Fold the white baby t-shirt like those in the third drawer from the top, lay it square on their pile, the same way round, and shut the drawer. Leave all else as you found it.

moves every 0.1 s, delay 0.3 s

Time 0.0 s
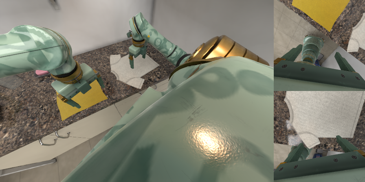C560 R503607365501600500564499577110e561583337 L452586292500600499564500577110e405516239 E449560

hold
E490492
E465471
E431444
E402420
E389409
E396414
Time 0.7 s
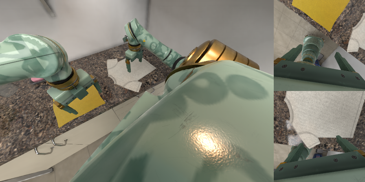C557 R493609364501600500558499581110e554584340 L448587288500600499558500581110e405517232 E445557

E423437
hold
hold
hold
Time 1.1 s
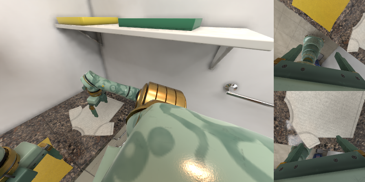C536 R437616345501600500518499598110e502591349 L429594257501600500518500598110e414525187 E420536

hold
hold
hold
hold
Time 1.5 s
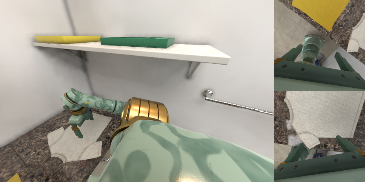C532 R426618337501600500508499600110e490593348 L427596249501600500508500600110e419527178 E414532

E504500
E516500
E535500
E558501
E581501
E603502
E623502
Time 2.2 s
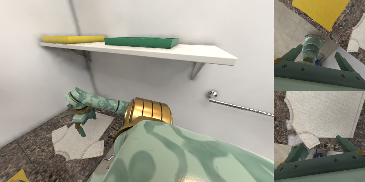C532 R432618341501600500513499599110e496593348 L428596252501600500513500599110e416527182 E417532

E642502
E658502
E670503
E680503
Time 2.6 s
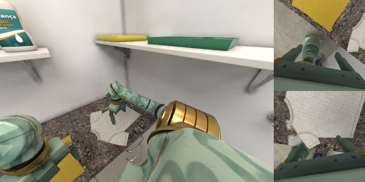C532 R480617358501600500550499587110e543593340 L443596278501600499550500587110e405526218 E440532

E685503
E688503
E686503
E683503
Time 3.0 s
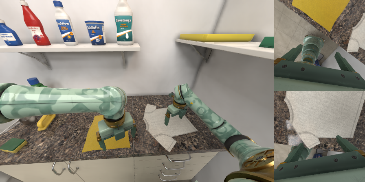C533 R569617339501600499594499534110e605593285 L489596302500600499594500534110e421526280 E480533

E676503
E666503
E652503
E634502
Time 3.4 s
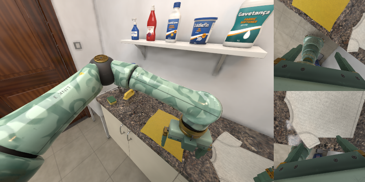C533 R628617256500600499590499456110e614592192 L545596287500600499590500456110e482526320 E526533

E614502
E593502
E569501
E545501
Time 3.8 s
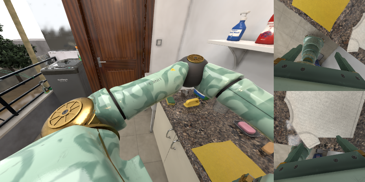C534 R617617169500600499543499410110e567592128 L572595245499600500543500410110e544526310 E564534

hold
hold
hold
hold
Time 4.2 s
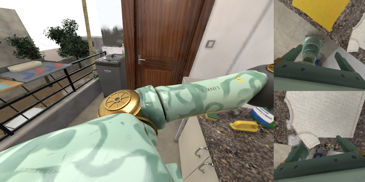C534 R590617133499600499510499400110e529592111 L574595219499600500510500400110e569526290 E584534

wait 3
E494501
E478503
E452506
E423510
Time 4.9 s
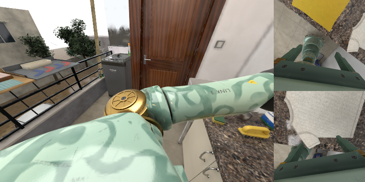C534 R587617129499600499506499400110e525592110 L573595217499600500506500400110e571526288 E586534

E394514
E369518
E348521
E335522
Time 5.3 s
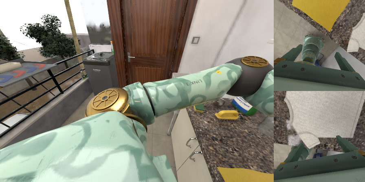C536 R606616150499600499527499404110e549591118 L574595233499600500527500404110e557525302 E574536

E329523
E330523
E338522
E352520
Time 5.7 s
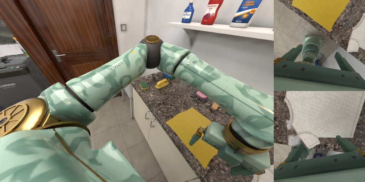C541 R631614231500600499579499439110e605590171 L556593278499600500579500439110e501523323 E537541

E373517
E399514
E429509
hold
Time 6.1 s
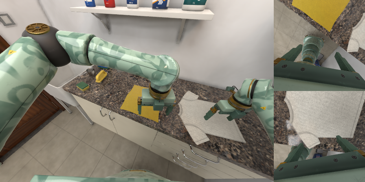C546 R600612314501600499600499503110e618588251 L512591304500600499600500503110e441521304 E498546

hold
hold
hold
hold
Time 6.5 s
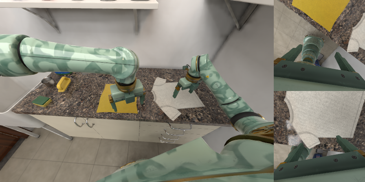C549 R571611341501600499595499532110e606587286 L490590305500600499595500532110e422520284 E481549

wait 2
B498501499
B489504492
R500499499 B475509480
B461514469
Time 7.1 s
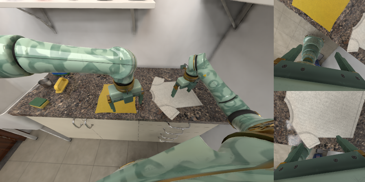C549 R569611342501600499594499533110e605587287 L489590305500600499594500533110e421520283 E480549

B452518462
B450520461
B453518464
B463514472
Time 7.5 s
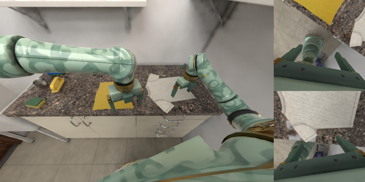C549 R569611342501600499594500533110e604587291 L489590305500600499594500533110e420520285 E480549

B477508482
hold
hold
B500500500
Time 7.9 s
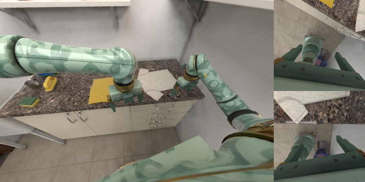C548 R569611342501600500594499533110e605587291 L489590305500600500594500533110e421520285 E480549

B498501499
L500498496 B496501497
B495502497
B495502496
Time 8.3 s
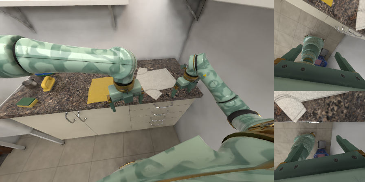C549 R569611341501600499594500533110e605587287 L489590305500600499594500533110e421520283 E480549

B495502496
B494502495
B493502494
B492503493
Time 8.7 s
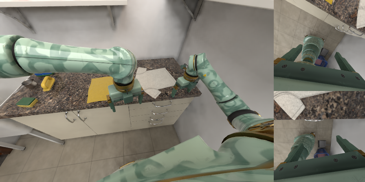C549 R569611342501600499594499533110e605587288 L489590305500600499594500533110e421520283 E480549

B491503494
B491503494
B491503493
B490504492
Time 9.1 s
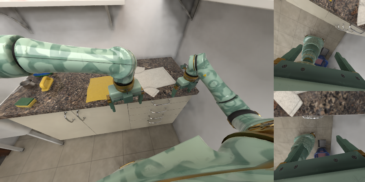C549 R569611342501600499594500533110e605587288 L489590305500600499594500533110e421520284 E480549

B490504492
B490504492
B490503492
B489503492
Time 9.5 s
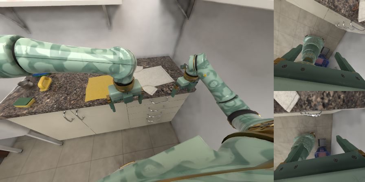C549 R569611342501600499594500533110e605587288 L489590305500600499594500533110e421520284 E480549

B489504492
B490504492
B490503492
L500500500 B490503492
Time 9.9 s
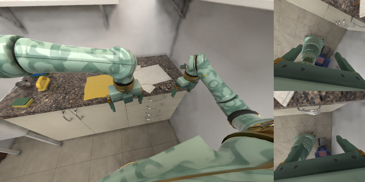C549 R569611342501600499594500533110e605587288 L489590305500600499594500533110e421520284 E480549

B490504493
B491503493
B492503494
B492503494
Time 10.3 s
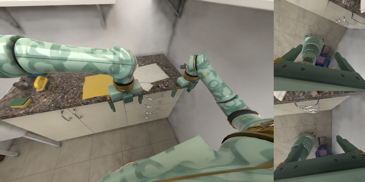C549 R569611342501600499594500533110e605587288 L489590305500600499594500533110e421520284 E480549

B492503494
B493502494
B494502495
B495502496
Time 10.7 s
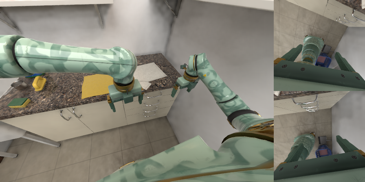C549 R569611342501600499594499533110e605587288 L489590305500600499594500533110e421520284 E480549

B496502497
B497501498
B497501498
hold
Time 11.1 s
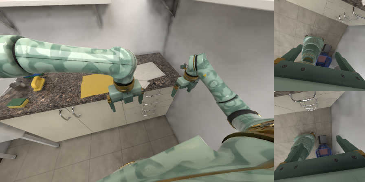C549 R569611342501600499594499533110e605587288 L489590305500600499594500533110e421520284 E480549

hold
hold
hold
hold
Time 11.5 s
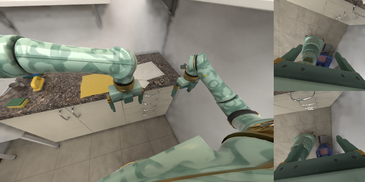C549 R569611342501600499594499533110e605587288 L489590305500600499594500533110e421520284 E480549

hold
hold
hold
hold
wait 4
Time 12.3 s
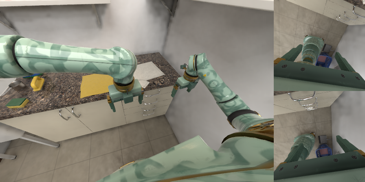C549 R569611342501600499594499533110e605587287 L489590305500600499594500533110e421520284 E480549

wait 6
E508501
E526501
E553502
E583502
E612503
E636504
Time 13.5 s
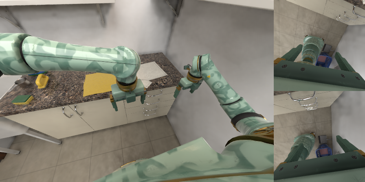C549 R575611338501600499596499528110e608587281 L493590305500600499596500528110e424520288 E483549

E655504
E667505
E672505
E670505
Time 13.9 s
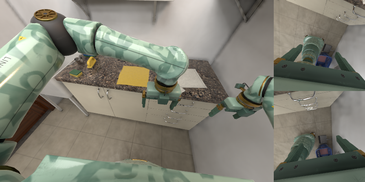C550 R616611291500600499598499482110e620586226 L528590300500600499598500482110e458520316 E510550

E661504
E644504
E622503
E595503
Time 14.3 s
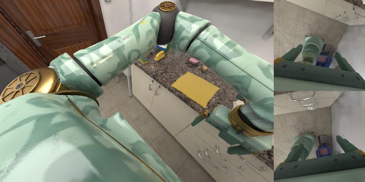C551 R627611199500600499561499421110e586586148 L567589263499600500561500421110e525520321 E552551

E564502
hold
hold
hold
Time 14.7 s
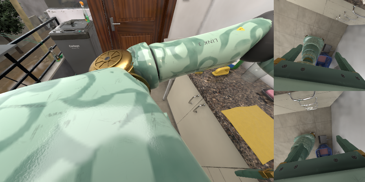C551 R595610140499600499515499401110e534586115 L574589226499600500515500401110e566519297 E581551

hold
hold
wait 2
E496500
E481499
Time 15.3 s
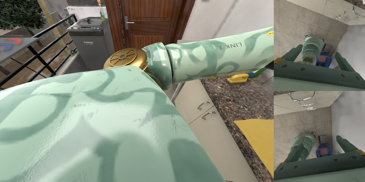C552 R587610133499600499506499400110e525586113 L573589220499600500506500400110e571519291 E586552

E458499
E430498
E402498
E377497
E356496
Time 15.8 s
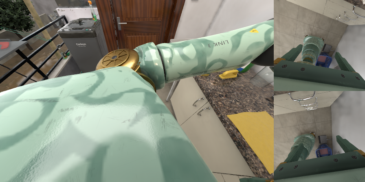C551 R596610142499600499516499401110e536586116 L574589227499600500516500401110e565519298 E580551

E341496
E330496
E326496
E327496
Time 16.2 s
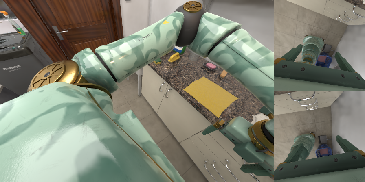C551 R628611202500600499563499423110e589586150 L566589265499600500563500423110e523520322 E550551

E335496
E349496
E368496
E391497
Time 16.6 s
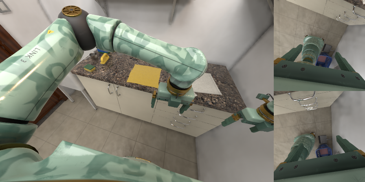C550 R613611296500600499599499485110e620586231 L525590301500600499599500485110e455520314 E508550

E419498
E449499
hold
hold
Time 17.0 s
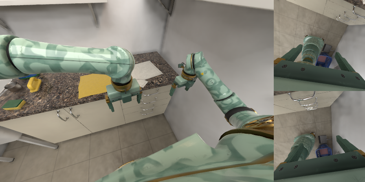C549 R561611346501600499592499540110e601587295 L484590304500600499592500540110e418520278 E476549

hold
hold
hold
hold
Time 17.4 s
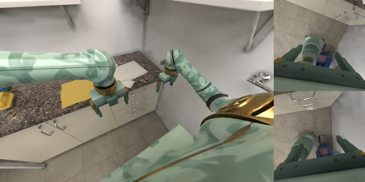C549 R546611353501600500586499551110e592587307 L475590301500600499586500551110e412520267 E469549

hold
R500502500 L500502500
R500508500e500508501 L500508500e502498500
R500516499e501516502 L500516500e503501501
R500523500e501523501 L500523500e503508503
R500527501e499526499 L500527500e502513504
R500526500e499525499 L500526500e502514504
